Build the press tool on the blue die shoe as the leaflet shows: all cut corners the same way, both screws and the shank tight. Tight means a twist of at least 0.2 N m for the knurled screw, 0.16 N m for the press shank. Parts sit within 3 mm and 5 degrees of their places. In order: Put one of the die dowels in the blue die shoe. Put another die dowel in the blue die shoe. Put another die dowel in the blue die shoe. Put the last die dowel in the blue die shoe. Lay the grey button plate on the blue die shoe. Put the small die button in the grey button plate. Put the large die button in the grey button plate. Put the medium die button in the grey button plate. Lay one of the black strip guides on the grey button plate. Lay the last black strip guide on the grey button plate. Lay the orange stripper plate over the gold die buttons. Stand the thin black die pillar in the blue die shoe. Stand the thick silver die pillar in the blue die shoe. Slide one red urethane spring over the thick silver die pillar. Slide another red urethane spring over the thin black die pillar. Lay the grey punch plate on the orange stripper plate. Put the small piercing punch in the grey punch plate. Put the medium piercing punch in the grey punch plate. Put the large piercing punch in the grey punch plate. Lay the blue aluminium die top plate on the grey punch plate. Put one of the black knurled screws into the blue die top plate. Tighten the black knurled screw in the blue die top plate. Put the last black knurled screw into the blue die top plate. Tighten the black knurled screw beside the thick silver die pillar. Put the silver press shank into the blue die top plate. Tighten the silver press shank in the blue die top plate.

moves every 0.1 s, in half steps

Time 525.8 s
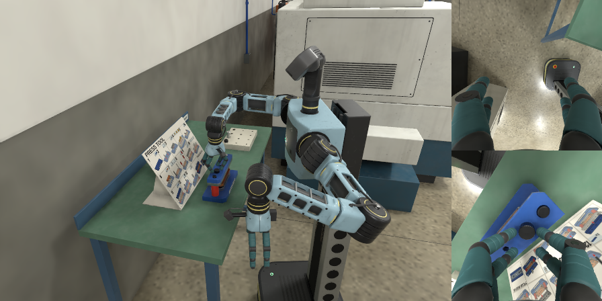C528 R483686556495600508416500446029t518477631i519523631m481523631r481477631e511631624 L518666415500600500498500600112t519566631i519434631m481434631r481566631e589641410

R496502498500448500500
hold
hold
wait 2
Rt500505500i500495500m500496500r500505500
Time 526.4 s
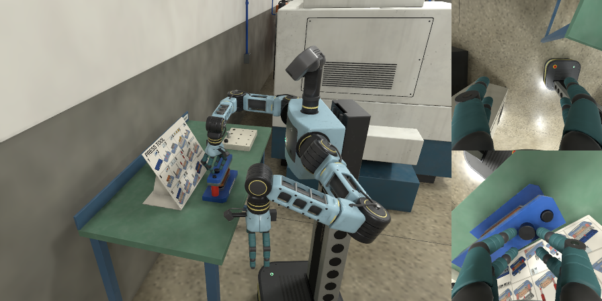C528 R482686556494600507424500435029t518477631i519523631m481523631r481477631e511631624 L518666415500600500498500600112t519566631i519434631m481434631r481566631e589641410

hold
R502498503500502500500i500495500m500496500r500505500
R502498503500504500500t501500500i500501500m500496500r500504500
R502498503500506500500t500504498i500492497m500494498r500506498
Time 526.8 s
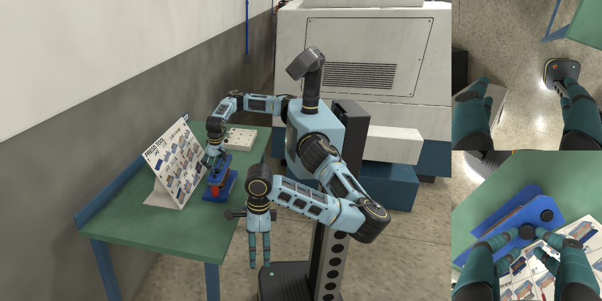C528 R482686556494600508424500436023t518481631i519520632m481519631r481483631e511631624 L518666415500600500498500600112t519566631i519434631m481434631r481566631e589641410

R502500503500514500500t500514495i500477491m500480492r500520492
R509500506498554501500t500523490i500465482m500470484r500530483
R516498508500600503500t500524489i500464480m500472484r500528483
R522498509501634502500i500466482m500481489r500520488e498500497
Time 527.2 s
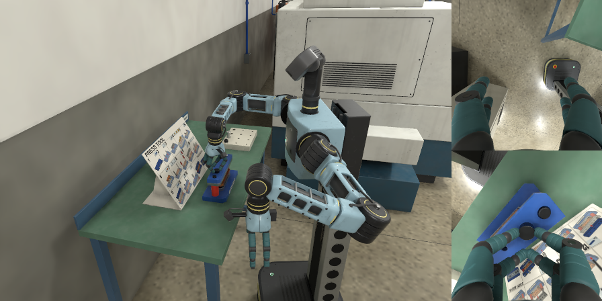C528 R483686556496600509410500457019t518483630i519518631m481506626r481495626e511632624 L518666415500600500498500600112t519566631i519434631m481434631r481566631e589641410

R524498505500648500500t500521491i500469484m500484491r500517490e497500492
R523498500500652500500t500519492i500471486m500486492r500515492e499500498
R522498496498654501500t500518493i500472487m500487493r500513493
R521500491500654500500t500517494i500473488m500488494r500512494
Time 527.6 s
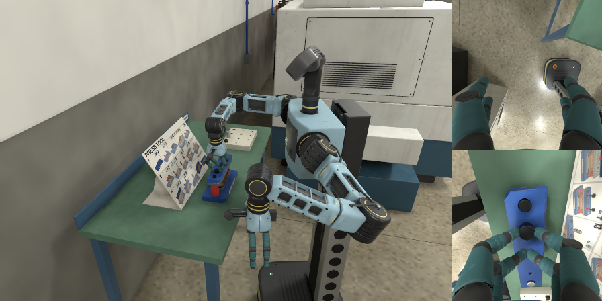C528 R487686556504599509409500541019t518483630i519518631m481506626r481495627e510632623 L518666415500600500498500600112t519566631i519434631m481434631r481566631e589641410

R519500488500654500500t500516494i500474489m500489495r500511494
R513500485500654500500i500475489m500490495
R511500482500654500500t500515494i500477490m500491495r500509495
R505500481498654501500t501514495m500492496r500508496
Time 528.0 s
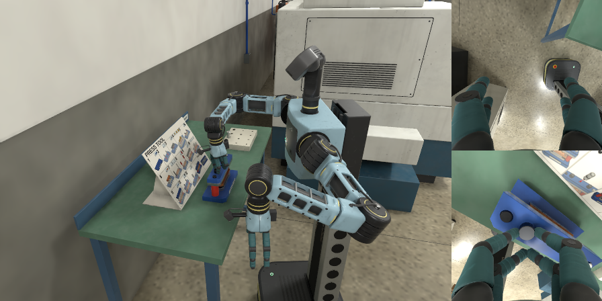C528 R489686553510599503474499597019t518482630i519518631m481506627r481495627e510633623 L518666415500600500498500600112t519566631i519434631m481434631r481566631e589641410

R501500482498654501500i500478491
R497500482498654501500i500479491m500493496r500507496e503496508
R492500483500654500500t500513495
R487500487500654500500i500480492m500493497r500507497
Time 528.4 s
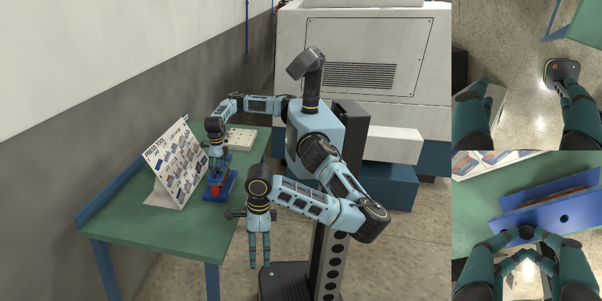C528 R489687549508600494559500581020t519482631i519518631m481506627r481495627e511633625 L518666415500600500498500600112t519566631i519434631m481434631r481566631e589641410

R484498489500654500500
R481498495498654501500
R482500499498654501500t500514495i500479491r500508496
R481500505498654501500
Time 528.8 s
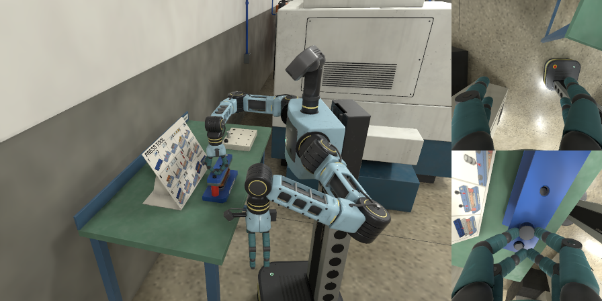C528 R485687548500600490600500505020t518482631i519518631m481507627r481495627e511633625 L518666415500600500498500600112t519566631i519434631m481434631r481566631e589641410

R482500509500652500500
R483500513500652500500t500513496i500480492m500494497r500507497
R486500518500654500500e499492498
R490498520498654501500r500506497e499490498
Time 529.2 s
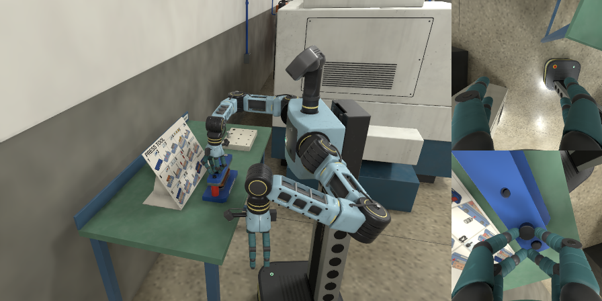C528 R482687549493600494567500426020t518482631i519518631m481507627r481495627e511633625 L518666415500600500498500600112t519566631i519434631m481434631r481566631e589641410

R494500522498646501500i500481493
R498500517498604501500t501512496i500482493m500495498r500505498
R500500510500556500500t501511496m500496498r500504498
R501500504500520500500i500483493m500497498
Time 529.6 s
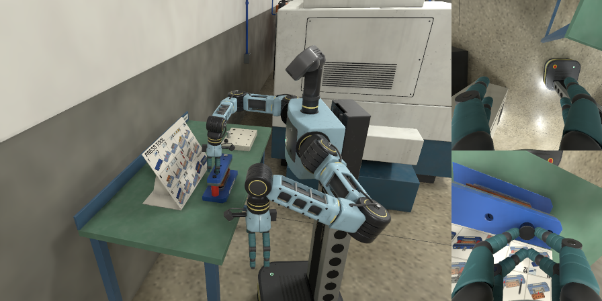C528 R480687552490599499506500400020t518482631i519518631m481507627r481494627e511632625 L518666415500600500498500600112t519566631i519434631m481434631r481566631e589641410

Rt500510497i500483494m500497499r500503499
Ri500484494
hold
R501498502500498500500t500505498i500491497m500498499r500502499
R501498502500496500500t501500500i500499500m500500499r500500499
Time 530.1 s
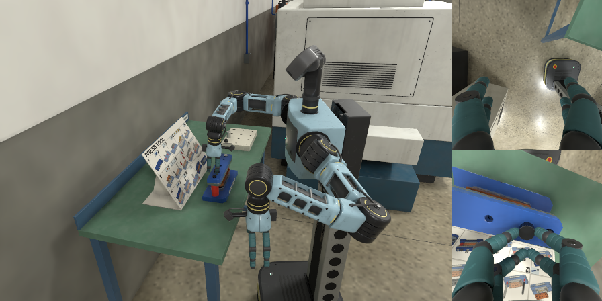C528 R480687552490600499504500400020t518482631i519519631m481507628r481494628e511632625 L518666415500600500498500600112t519566631i519434631m481434631r481566631e589641410

R503496498500470503500t500498500i500502500m500502500r500498500
R506492491498426504500t500496500i500504500m500504500r500496500
R510492487498384507500t500496500i500504500m500505501r500495501
R513494485496360505500m500504500r500496500
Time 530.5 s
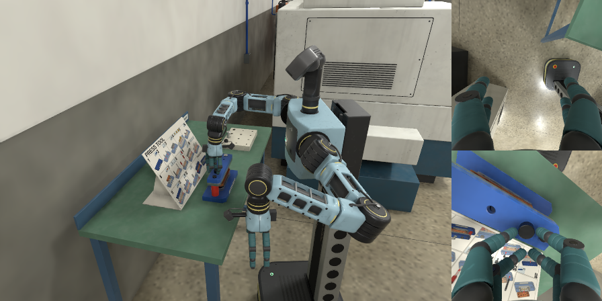C528 R481686550489599495537500407028t519478631i519522631m481511628r481491628e511632626 L518666415500600500498500600112t519566631i519434631m481434631r481566631e589641410

R516498488495354506500t500499500i500501500m500507502r500492502
R518498491494352505500m500508502r500491502
R521498494492352503500m500508503r500491503
R522498499494350502500m500506502r500493502e502506503
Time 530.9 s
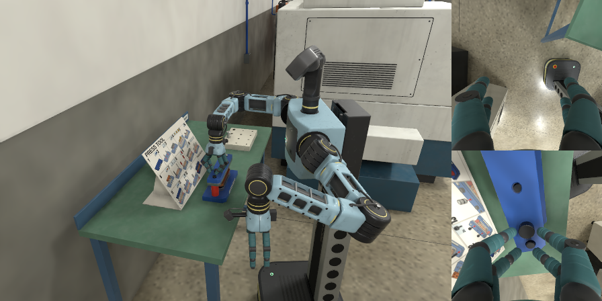C528 R484685548495599485594499467030t519477631i519523632m481518630r481482630e513634628 L518666415500600500498500600112t519566631i519434631m481434631r481566631e589641410

R522500503496350501500m500504501e499500498
R522500506497350500500e494502489
R520500510499352498500r500498500
R517498512499352498500
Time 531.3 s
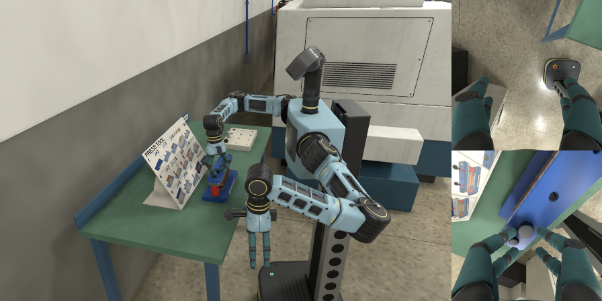C528 R487685548509598485586499550030t519477631i519523632m481522631r481478631e512634627 L518666415500600500498500600112t519566631i519434631m481434631r481566631e589641410

R515498516500352500500
R512498519500350500500
R509498521500350500500
R504500522500352500500
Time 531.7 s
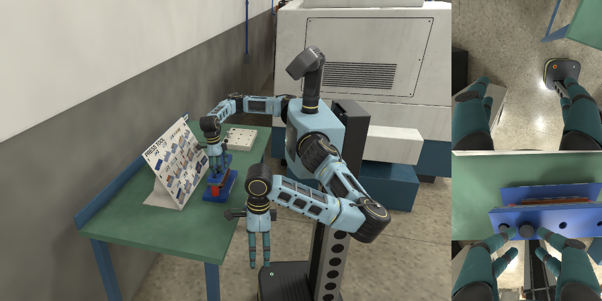C528 R489685551518598497518499598030t519477631i519523632m481522631r481477631e510634623 L518666415500600500498500600112t519566631i519434631m481434631r481566631e589641410

R499500521500352500500
R496500521500352500500
R492498519500352500500
R489498516500352500500
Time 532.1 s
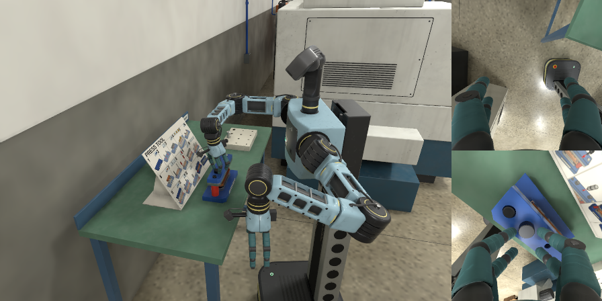C528 R488685555514598511437500578030t519477631i519523632m481522631r481477631e509634620 L518666415500600500498500600112t519566631i519434631m481434631r481566631e589641410

R485500514500352500500
R482502509500350500500e499484498
R484504505500350500500
R483504501500350500500
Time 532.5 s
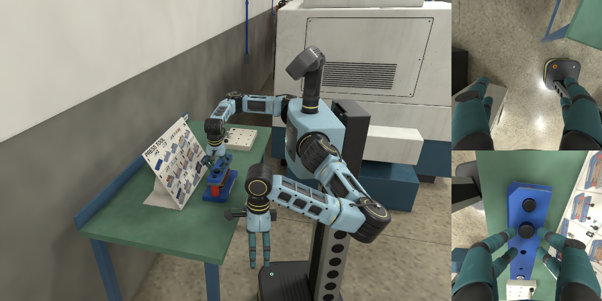C528 R485686556500598518400500502030t519477631i519523632m481522631r481477631e509632620 L518666415500600500498500600112t519566631i519434631m481434631r481566631e589641410

R486502498500378500500
R492502499500424500500
R497500500500466500500
hold
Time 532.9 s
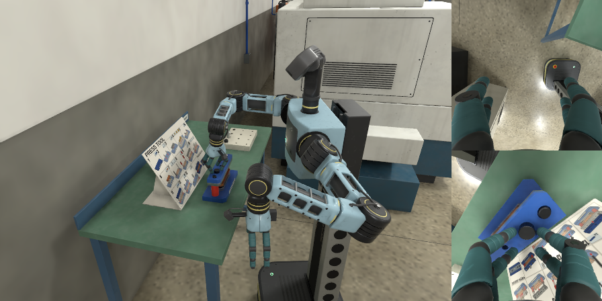C528 R483686556491598515413500450030t519477631i519523632m481522631r481477631e509631621 L518666415500600500498500600112t519566631i519434631m481434631r481566631e589641410

hold
hold
R502500503500502500500t500505500i500494499m500496500r500505500
hold
R502500503500504500500t500505500i500494500m500496500r500505500
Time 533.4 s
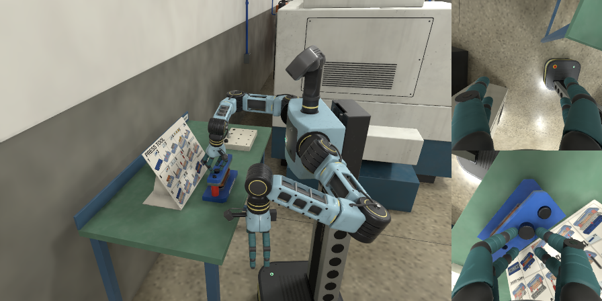C528 R483686556491598515414500450024t519480631i519520631m481520631r481480631e509631621 L518666415500600500498500600112t519566631i519434631m481434631r481566631e589641410

R502498503500504500500t499500500i500499500m500496500r500504500
R504498502500506500500t500509496i500486495m500488495r500513495
R504500502500514500500t500519492i500472487m500475488r500525488
R508500504500550500500t500524489i500465481m500470483r500530482
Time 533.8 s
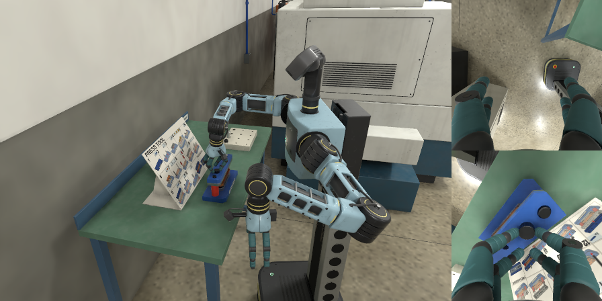C528 R483686556492598516412500453020t518482630i519518631m481508627r481492627e509631621 L518666415500600500498500600112t519566631i519434631m481434631r481566631e589641410

R515498506500594500500t500522490i500467482m500480488r500520488
R518498504500626500500t500521491i500468483m500483491r500517490
R521498501500640500500t500520492i500470485m500485492r500515492
R520498497501644502500t500519492i500471485m500486492r500514492
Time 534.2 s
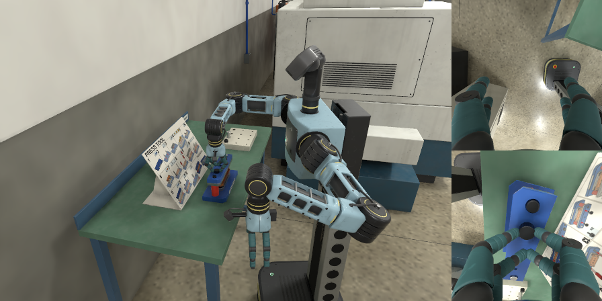C528 R486686556502598518401500512019t518483630i519518631m481505626r481495626e509632619 L518666415500600500498500600112t519566631i519434631m481434631r481566631e589641410

R521498494501644502500t500518493i500472486m500487493r500514493
R518500491500644500500i500473487m500488494r500513493
R514500489498644501500t501517494i500474488r500512494
R512498486498646501500m500489495r500511494e505504514
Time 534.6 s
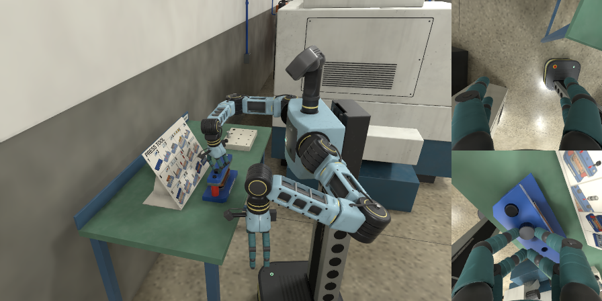C528 R489686555515598510443500582019t518482630i519518631m481506626r481495626e509635620 L518666415500600500498500600112t519566631i519434631m481434631r481566631e589641410

R508498484500646500500t500516494i500475489m500490495
R502500483500644500500i500476489m500491495r500510495
R499500483500644500500t500515495i500477490m500492496r500509496
R496500485500644500500t500514495i499478491r500508497
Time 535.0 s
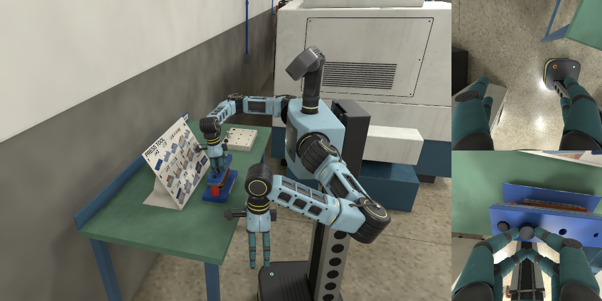C528 R489686551518598497522499597019t518482631i519518631m481506627r481494627e510635623 L518666415500600500498500600112t519566631i519434631m481434631r481566631e589641410

R492500486500646500500m500493497
R489500488498644501500t500513495i499479491m500494497r500507496
R487500493498644501500i499480492r500506497
R485498497498644501500t501512496i499481492m500495497
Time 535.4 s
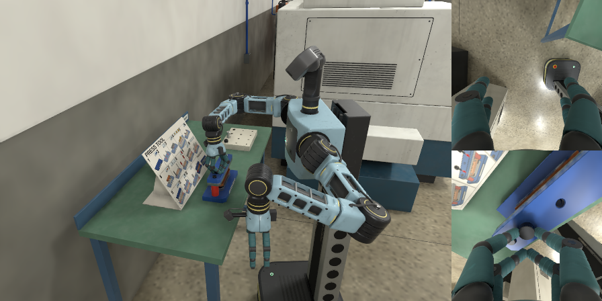C528 R487686548508598485587500549020t518482631i519518631m481506627r481494627e512636627 L518666415500600500498500600112t519566631i519434631m481434631r481566631e589641410

R484498499499638498500e506492511
R490498500499598498500i499481493m500495498e503488508
R494500502500554500500i499481493e500494500
hold
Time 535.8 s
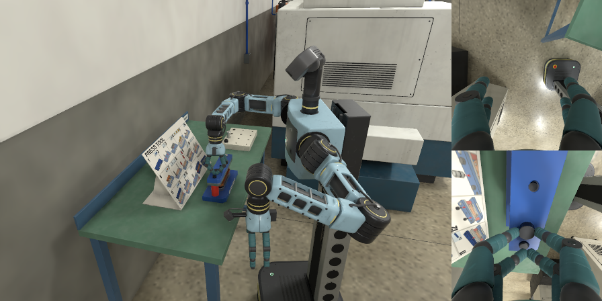C528 R484686548498598482599500488020t519482631i519518631m481507627r481494627e513634629 L518666415500600500498500600112t519566631i519434631m481434631r481566631e589641410

hold
hold
Ri499481493r500505498
R502498503500506500500t500517494i499474488m500488494r500512494
